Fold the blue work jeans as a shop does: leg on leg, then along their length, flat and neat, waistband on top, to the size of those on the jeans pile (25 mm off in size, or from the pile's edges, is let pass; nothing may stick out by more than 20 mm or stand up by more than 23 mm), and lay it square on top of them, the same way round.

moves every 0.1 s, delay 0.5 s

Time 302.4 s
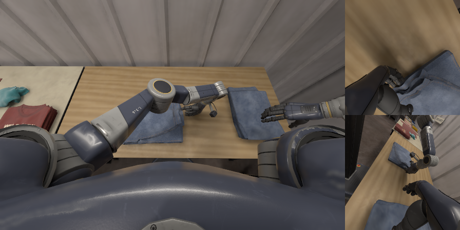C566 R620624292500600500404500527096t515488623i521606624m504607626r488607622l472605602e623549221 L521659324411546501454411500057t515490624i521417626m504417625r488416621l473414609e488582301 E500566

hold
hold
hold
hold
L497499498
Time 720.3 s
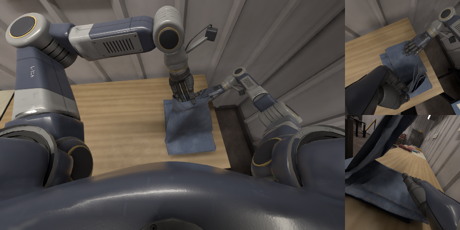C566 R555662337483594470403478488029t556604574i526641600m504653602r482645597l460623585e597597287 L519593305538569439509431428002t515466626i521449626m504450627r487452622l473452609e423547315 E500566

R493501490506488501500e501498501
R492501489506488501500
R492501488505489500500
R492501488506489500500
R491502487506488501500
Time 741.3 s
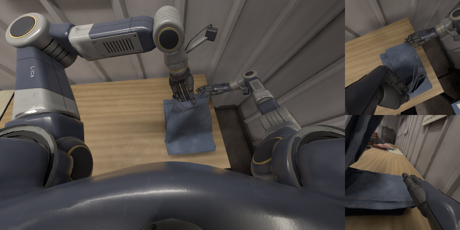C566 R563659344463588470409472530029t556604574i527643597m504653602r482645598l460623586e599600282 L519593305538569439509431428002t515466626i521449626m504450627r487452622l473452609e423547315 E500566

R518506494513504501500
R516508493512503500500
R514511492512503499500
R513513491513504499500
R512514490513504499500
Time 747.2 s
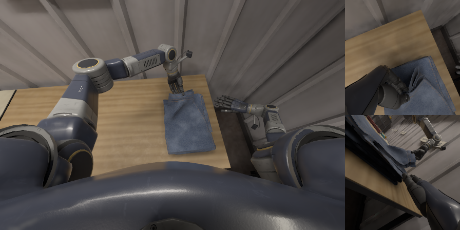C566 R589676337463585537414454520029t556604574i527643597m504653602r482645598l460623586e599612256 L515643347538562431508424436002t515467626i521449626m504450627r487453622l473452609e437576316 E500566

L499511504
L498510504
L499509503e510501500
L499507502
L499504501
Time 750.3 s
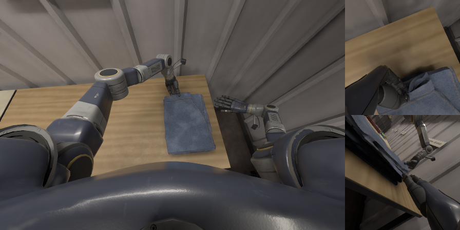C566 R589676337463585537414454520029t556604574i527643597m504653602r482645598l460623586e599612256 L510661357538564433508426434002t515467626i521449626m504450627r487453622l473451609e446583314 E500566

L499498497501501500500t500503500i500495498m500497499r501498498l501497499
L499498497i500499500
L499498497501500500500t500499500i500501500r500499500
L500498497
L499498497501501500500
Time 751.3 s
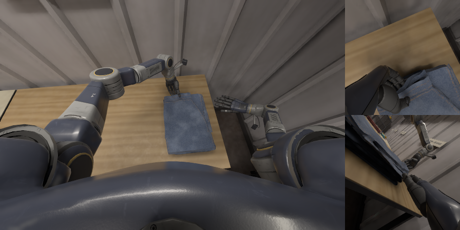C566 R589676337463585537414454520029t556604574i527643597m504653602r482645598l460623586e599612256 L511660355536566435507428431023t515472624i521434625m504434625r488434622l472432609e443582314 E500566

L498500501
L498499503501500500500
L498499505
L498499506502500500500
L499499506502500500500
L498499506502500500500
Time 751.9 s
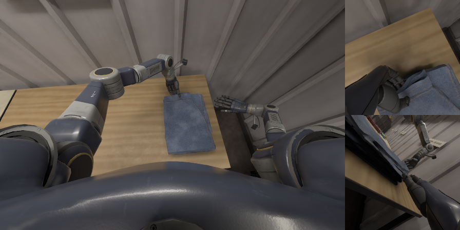C566 R589676337463585537414454520029t556604574i527643597m504653602r482645598l460623586e599612256 L511660356536566435507428431023t515472624i521434625m504434625r488434622l472432609e443582314 E500566

L498499506503500500500
L498499506503500500500
L498499506503500500500
L498499506503500500500
L498499505503500500500
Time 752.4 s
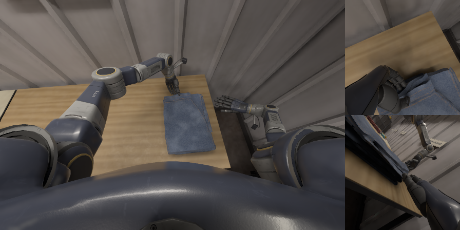C566 R589676337463585537414454520029t556604574i527643597m504653602r482645598l460623586e599612256 L510660359536568436507430429023t515472624i521434625m504434625r488434622l472432609e446582314 E500566

L498499503503500500500
L498499501
hold
L499499499
hold
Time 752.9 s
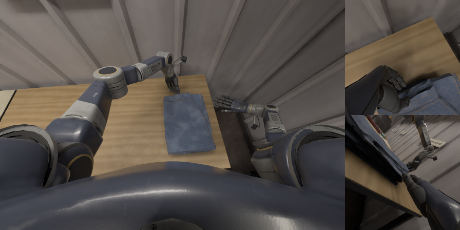C566 R589676337463585537414454520029t556604574i527643597m504653602r482645598l460623586e599612256 L510660364536571440508434426023t515472624i521434625m504434625r488434622l472432609e446582314 E500566

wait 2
L498496499
L495492498e494493502
L490489498
L485488498
L480490496
L477492496501500500500
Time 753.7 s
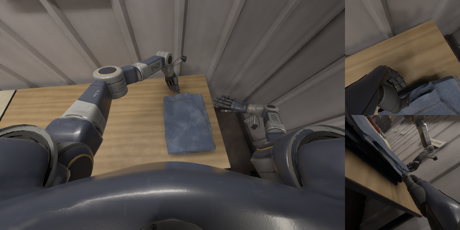C566 R589676337463585537414454520029t556604574i527643597m504653602r482645598l460623586e599612256 L509660365536573441508435424023t515472624i521434625m504434625r488434622l472432609e446581314 E500566

L476494496
L475496496
L475497495
L476497495500500500500e481497495
L475498496501500500500e481496495
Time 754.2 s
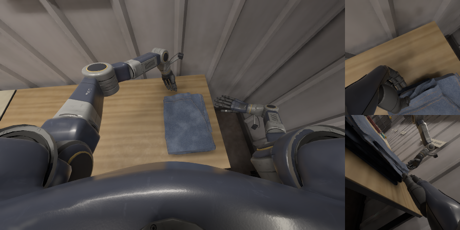C566 R589676337463585537414454520029t556604574i527643597m504653602r482645598l460623586e599612256 L502655364536573442508435424023t515472624i521434625m504434625r488434622l472432609e435578314 E500566

L475498496
L475498495
L476498496500500500500
L478498496
L480498496501500500500
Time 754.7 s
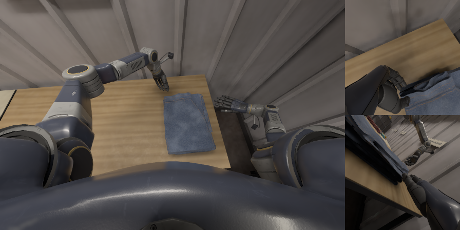C566 R589676337463585537414454520029t556604574i527643597m504653602r482645598l460623586e599612256 L489653362536574443508436423023t515472624i521434625m504434625r488434622l472432609e422577311 E500566

L484499497
L489499498
L495499498
hold
hold
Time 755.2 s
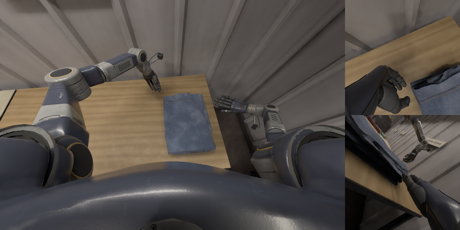C566 R589676337463585537414454520029t556604574i527643597m504653602r482645598l460623586e600612256 L476652361536574443508437423023t515472624i521434625m504434625r488434622l472432609e413577307 E500566

R496495500499499500500
R491490501498498500500
R486487503498496500500
R481485504497495500500
R476485505496494500500
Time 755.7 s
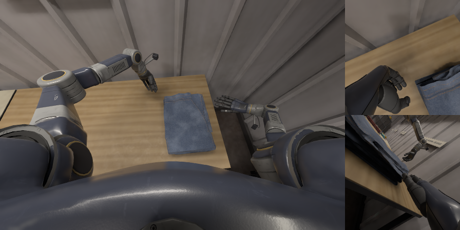C566 R589676337463585537414454520029t556604574i527643597m504653602r482645598l460623586e600612256 L473652360536574444508437422023t515472624i521434625m504434625r488434622l472432609e411578306 E500566

R472488506495494500500
R470491506495494501500
R469495506496494501500e499497515
R469497506497494500500 L499499499
R469498506497494500500
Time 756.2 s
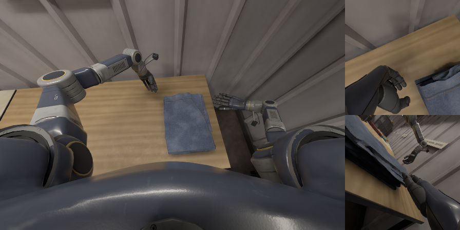C566 R582670339461587531412455517029t556604574i527643597m504653602r482645598l460623586e600612257 L473652360536574444508437422023t515472624i521434625m504434625r488434622l472432609e411578306 E500566

R468498505496494501500
R468498505497494501500
R469498505497495501500
R469499505497495500500e493496519
R469499505498495500500e493496519
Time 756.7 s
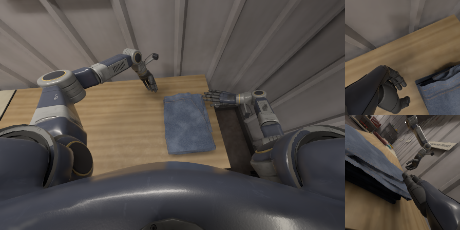C566 R566667342458589518411456510029t556604574i527643597m504653602r482645598l460623586e598611264 L472652360536574444508437422023t515472624i521434625m504434625r488434622l472432609e411578306 E500566

R469499504498495501500e490498518
R468500503498496501500e488499517
R469501503498497501500e488499516
R472502502498497501500
R475504501499497500500
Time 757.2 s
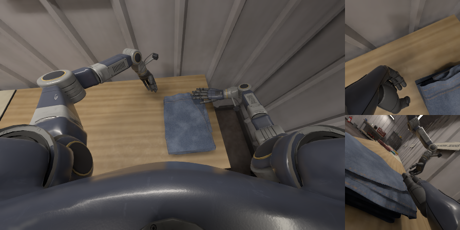C566 R546667346455589507411455502029t556604574i527643597m504653602r482645598l460623586e594610273 L472652360536574444508437422023t515472624i521434625m504434625r488434622l472432609e411577306 E500566

R482505500
R488505499500499501500
R494503498
R498500498500500500500
hold
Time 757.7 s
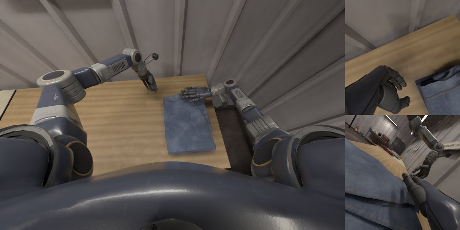C566 R531668347454589500411454499029t556604574i527643597m504653602r482645598l460623586e588609281 L473652360536574444508437422023t515472624i521434625m504434625r488434622l472432609e411577306 E500566

hold
hold
hold
R499500499
R496500498
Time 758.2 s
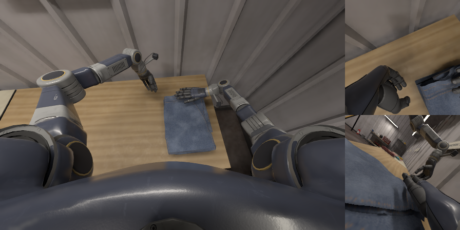C566 R527670348454589499411454498029t556604574i527643597m504653602r482645598l460623586e586610282 L473652360536574444508437422023t515472624i521434625m504434625r488434622l472432609e411577306 E500566

R495500498
R495501498
R494501498
R494501498
R494501498
R495501498
R495501499
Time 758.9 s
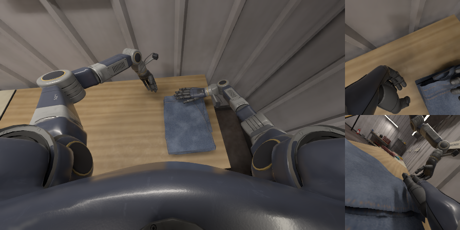C566 R525670347454589499411454498029t556604574i527643597m504653602r482645598l460623586e585610282 L473652360536574444508437422023t515472624i521434625m504434625r488434622l472432609e411577306 E500566

R495502499
R495502498
R496502498
R499503499
R501504499
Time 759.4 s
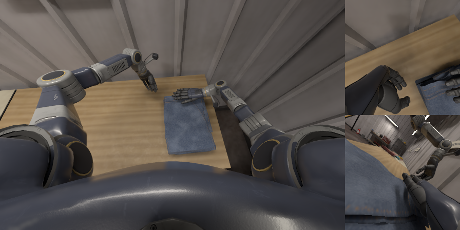C566 R522671347454589499411454498029t556604574i527643597m504653602r482645598l460623586e584611282 L473652360536574444508437422023t515472624i521434625m504434625r488434622l472432609e411577306 E500566

R502504499
R503504499
R503504499
R503503499
R503503499
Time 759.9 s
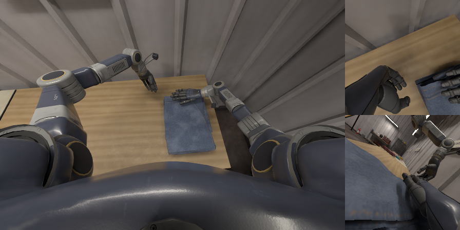C566 R520673347454589499411454498029t556604574i527643597m504653602r482645598l460623586e582611283 L473652360536574444508437422023t515472624i521434625m504434625r488434622l472432609e411577306 E500566

R503504499
R503504499
R503504499
R502504499
R502504499
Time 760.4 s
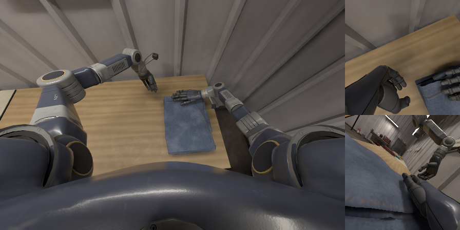C566 R522676347454589499411454498029t556604574i527643597m504653602r482645598l460623586e581611284 L473652360536574444508437422023t515472624i521434625m504434625r488434622l472432609e411577306 E500566

R502504499
R501505498
R501505498r500500499
R501505498
R500504499r500500498
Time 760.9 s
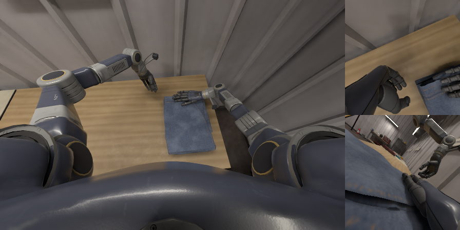C566 R523679347454589499411454497029t556604574i527643597m504653602r482645598l460623586e580611285 L473652360536574444508437422023t515472624i521434625m504434625r488434622l472432609e411577306 E500566

R500504499r501500499
R501504498r501500498
Rr501500498
R500499499500500500500r501500497
Rr501501495
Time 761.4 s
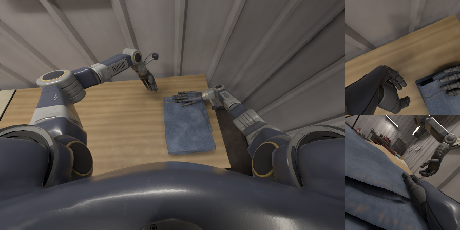C566 R524681347454589499411454498029t556604574i527644597m504653602r482644599l460623586e578611287 L473652360536574444508437422023t515472624i521434625m504434625r488434622l472432609e411577306 E500566

Rr500503492
hold
Rr499504495
Rt499500501r500498505
Rr500497507
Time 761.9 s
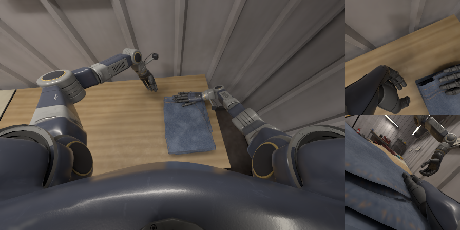C566 R524682348453588499412453497029t556604574i527644597m504653602r483644597l460623586e577611287 L473652360536574444508437422023t515472624i521434625m504434625r488434622l472432609e411577306 E500566

hold
Rr500498503
Rr500499502
R500499498r500499502
R500497498i500499501
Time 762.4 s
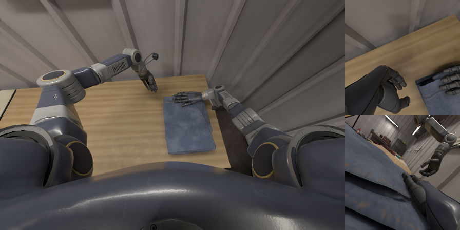C566 R524682348453588499412453497030t556604574i527644597m504653602r482647594l460623586e577611287 L473652360536574444508437422023t515472624i521434625m504434625r488434622l472432609e411577306 E500566

R500495499
R500494499
R500493498i500501500r501500500
R500493498
R500492499r500500499
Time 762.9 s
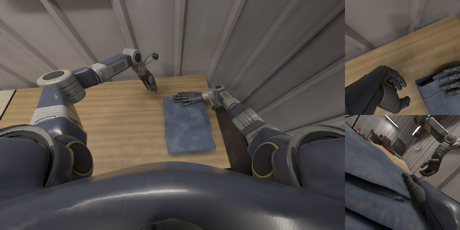C566 R524681348453588499412453497029t556604574i527643597m504653602r482645597l460623586e578611287 L473652360536574444508437422023t515472624i521434625m504434625r488434622l472432609e411577306 E500566

R501491499i500500499
R502490499t500500499i500499500
R503489498
R505488499
R508488500t501500500i500501500
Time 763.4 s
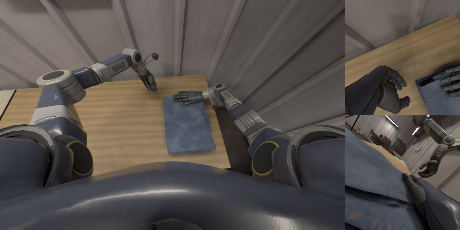C566 R524678348453588499412453498030t555604575i527644597m504653602r483645598l460623586e580611285 L473652360536574444508437422023t515472624i521434625m504434625r488434622l472432609e411577306 E500566

R511489500
R514491500
R514493500
hold
hold
